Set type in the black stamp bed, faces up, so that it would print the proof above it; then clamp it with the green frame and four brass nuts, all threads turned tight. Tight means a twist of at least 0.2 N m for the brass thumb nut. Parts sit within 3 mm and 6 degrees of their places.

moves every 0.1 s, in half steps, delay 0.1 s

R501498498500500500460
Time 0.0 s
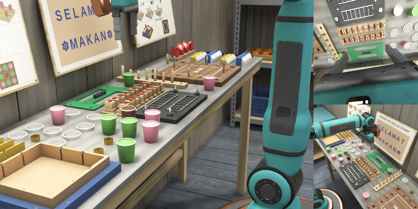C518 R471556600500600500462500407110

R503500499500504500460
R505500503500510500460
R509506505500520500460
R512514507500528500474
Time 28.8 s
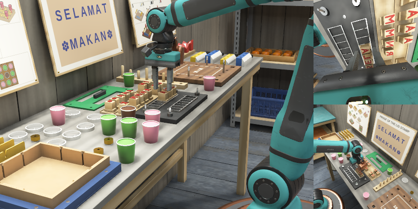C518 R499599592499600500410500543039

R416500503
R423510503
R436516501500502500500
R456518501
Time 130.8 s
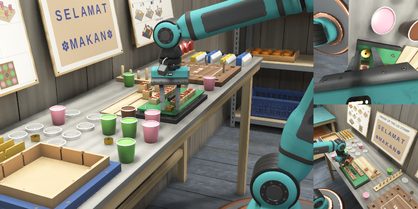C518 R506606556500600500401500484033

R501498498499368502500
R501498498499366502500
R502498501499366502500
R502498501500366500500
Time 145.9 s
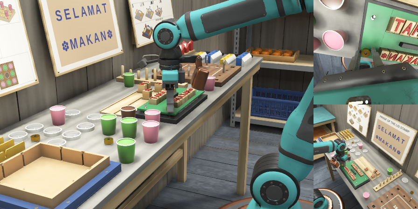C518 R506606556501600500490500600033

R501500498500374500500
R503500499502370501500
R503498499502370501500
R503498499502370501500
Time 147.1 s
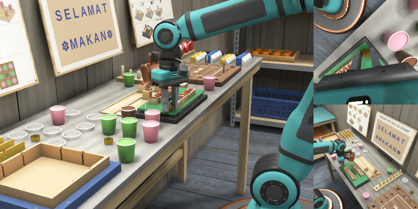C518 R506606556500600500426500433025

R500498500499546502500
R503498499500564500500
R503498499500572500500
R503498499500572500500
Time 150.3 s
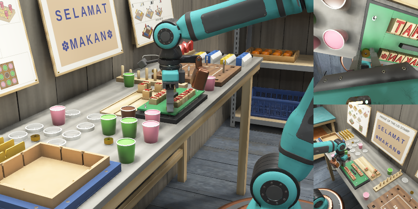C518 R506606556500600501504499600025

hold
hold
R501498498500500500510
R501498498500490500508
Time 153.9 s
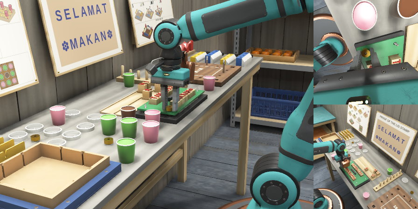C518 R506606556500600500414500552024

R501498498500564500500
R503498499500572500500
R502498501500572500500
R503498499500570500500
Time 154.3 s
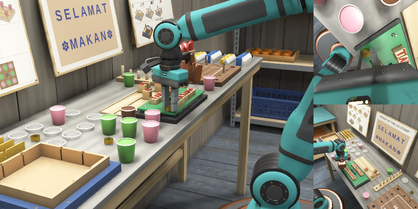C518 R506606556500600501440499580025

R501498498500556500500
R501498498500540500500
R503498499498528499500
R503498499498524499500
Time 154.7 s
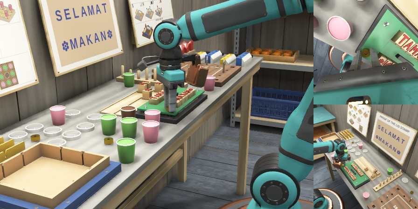C518 R506606556500600501469499595024

R503498499500522500500
R501498498500526500500
R500498500500538500500
R500498500500550500500
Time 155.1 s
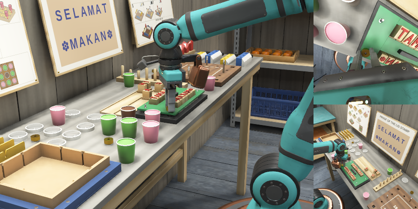C518 R506606556500600500483500599024

R503498499500542500500
hold
R503498499500510500500
hold
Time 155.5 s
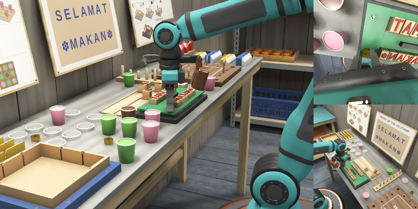C518 R506606556500600500504500600024

hold
hold
R500498500500498500510
R500498500500490500508
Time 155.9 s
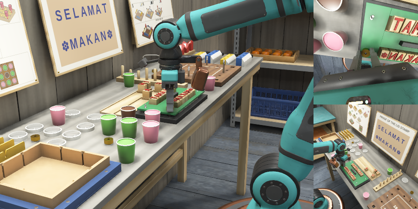C518 R506606556500600500505500600028

R500500500500452500500
R503500499500412500500
R503498499500384500500
R503498499500374500500
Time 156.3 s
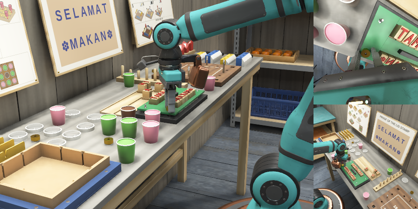C518 R506606556500600500463500593032

R501498498500372500500
R501498498500370500500
R501498498499370502500
R502498501499370502500
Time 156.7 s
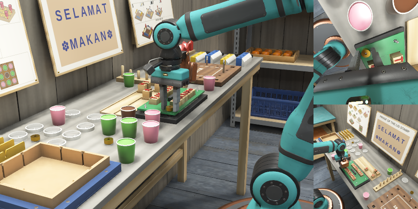C518 R506606556500600500408500539032

R502498501501370503500
R503498499502370501500
R501498498502370501500
R501498498500378500482
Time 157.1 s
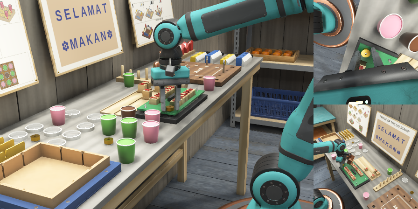C518 R506606556500600500408500461032

R500498500500418500500
R503498499500466500500
R503498499500514500500
R503498499499546502500
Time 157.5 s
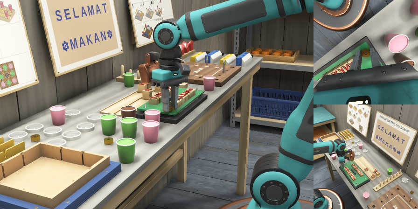C518 R506606556500600500425500434025

R500498500499566502500
R500498500500572500500
R502498501501572498500
R503498499500570500500
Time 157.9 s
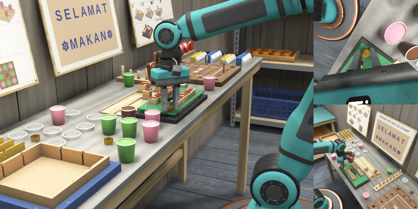C518 R506606556500600500405500469025

R503498499500570500500
R501498498500570500500
R502498501500572500500
R502498501500570500500
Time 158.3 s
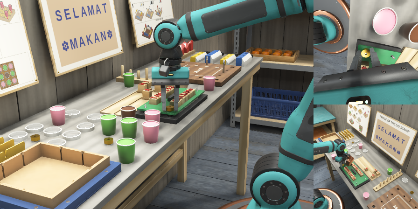C518 R506606556500600500401500511025

R503498499500556500500
R501498498500540500500
R501498498500528500500
R503498499500524500500
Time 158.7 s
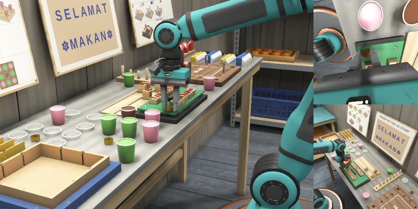C518 R506606556500600500408500539025

R502498501500524500500
R503498499500526500500
R503498499500540500500
R501498498500554500500
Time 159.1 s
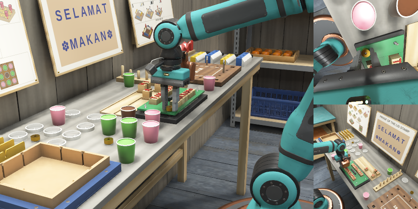C518 R506606556500600500416500555024

R501498498500564500500
R503498499500570500500
R502498501500572500500
R503498499500572500500
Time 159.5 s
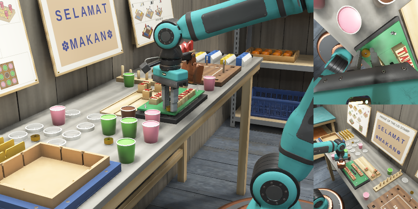C518 R506606556500600501444499583025

R501498498498572499500
R501498498500572500500
R503500499500570500500
R503500499500566500500
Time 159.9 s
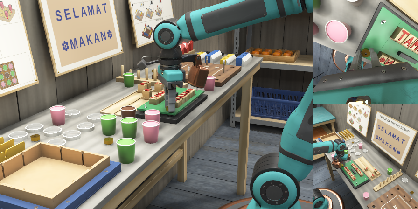C518 R506606556500600501485499599024

R503500499498546499500
hold
hold
R500498500
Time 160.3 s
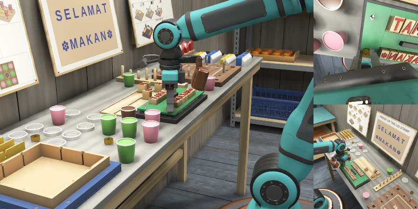C518 R506606556501600500505500600024

hold
R500498500502502501510
R500498500502500501508
R500498500500490500500
R503498499500452500500
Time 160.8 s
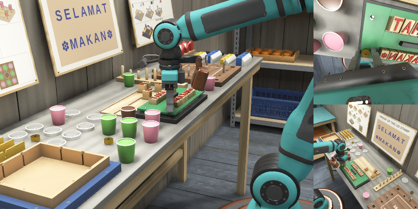C518 R506606556500600500503500600032

R503498499500412500500
R501498498500384500500
R500498500500374500500
R500498500500372500500
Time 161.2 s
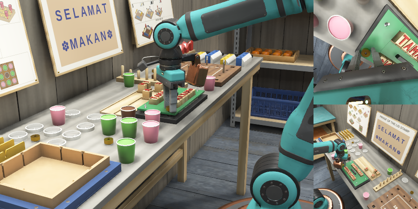C518 R506606556500600500445500584032

R503498499500370500500
R503498499500370500500
R503500499500370500500
R501500498499370502500
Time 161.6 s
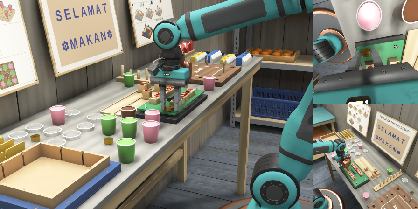C518 R506606556500600500402500520032

R501498498499370502500
R501498498499372502500
R502498501502380501482
R502498501502418501500
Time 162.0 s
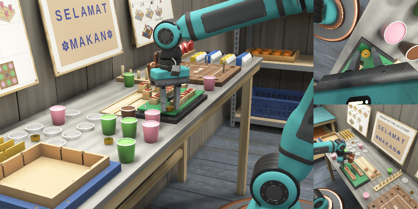C518 R506606556500600500416500445031

R502498501500464500500
R503498499500514500500
R503498499500546500500
R503498499500566500500
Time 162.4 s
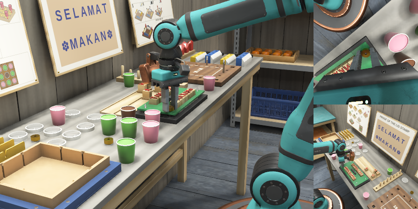C518 R506606556500600500420500440025

R500498500500572500500
R500498500500572500500
R502498501500570500500
R503498499500570500500
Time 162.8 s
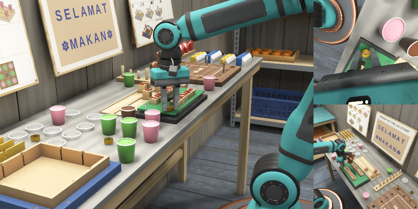C518 R506606556500600500402500480024

R503498499500570500500
R501498498500572500500
R503498499500570500500
R503498499500556500500
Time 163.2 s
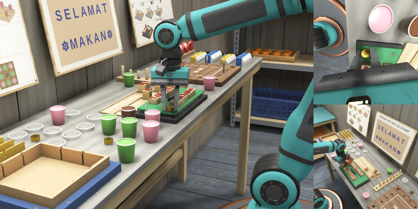C518 R506606556500600500403500522025

R502498501500540500500
R503498499500528500500
R503498499500524500500
R501498498500524500500
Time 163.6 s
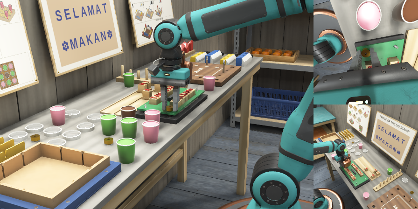C518 R506606556499600500410500543025

R501498498500526500500
R503498499500540500500
R502498501500554500500
R502498501500566500500
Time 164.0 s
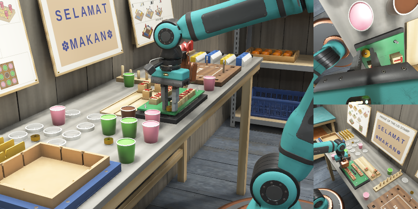C518 R506606556500600500421499562024

R503498499500572500500
R501498498500572500500
R501498498500570500500
R501498498500556500500
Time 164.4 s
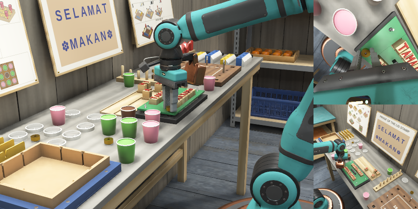C518 R506606556500600501454499589025

R503498499500540500500
R503498499498528499500
R503498499498524499500
R501498498500524500500
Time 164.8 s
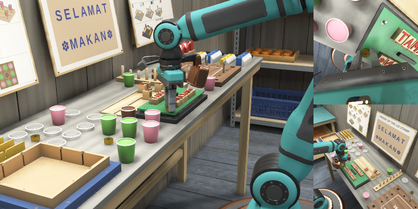C518 R506606556500600500475500597024

R500498500500526500500
R500498500500538500500
R503498499500550500500
R503498499500544500500
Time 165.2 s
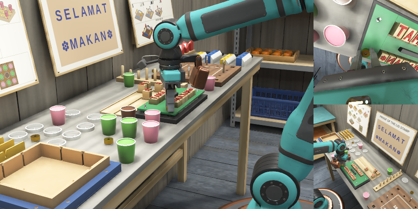C518 R506606556500600500495500600024

hold
hold
hold
hold
R500498500500502500511
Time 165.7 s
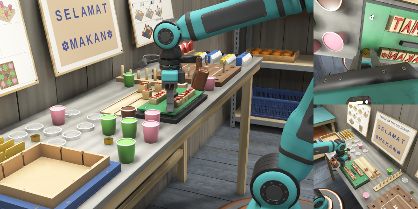C518 R506606556500600500506500600024

hold
hold
hold
hold
hold
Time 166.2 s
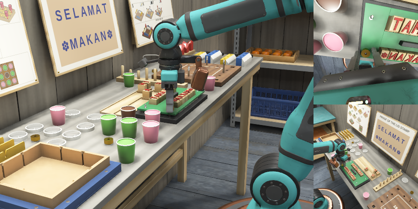C518 R506606556500600500507500600035

R503488499
R503476499
R503460499
R497452496502498501503
R483458481500486500500
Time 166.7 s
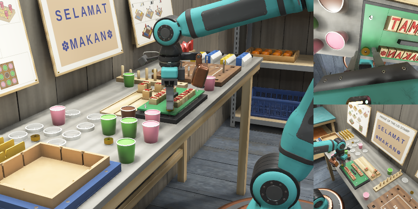C518 R506602556500600500507500600035

R466470463500472500500
R453482449500460500500
R447488443500456500500
R443492441499454502500
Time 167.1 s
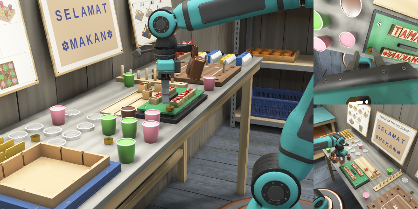C518 R500597549500600501489499599038

R443496441499454502500
R443496441499454502500
R444498439500454500500
R444498439498454499500
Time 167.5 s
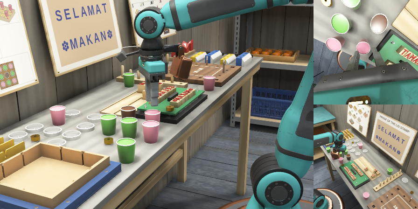C518 R490596539500600501462499593038

R443498438497454501500
R444500439499454502500
R443500441499454502500
R443502441500454500500
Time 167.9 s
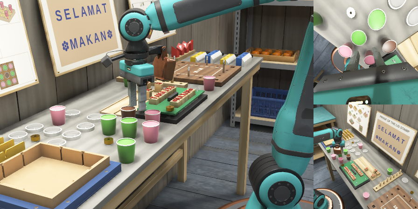C518 R479596529500600501438499578038

R443502441500454500500
R444504439499454502500
R448506441497456501500
R455508450497462501500
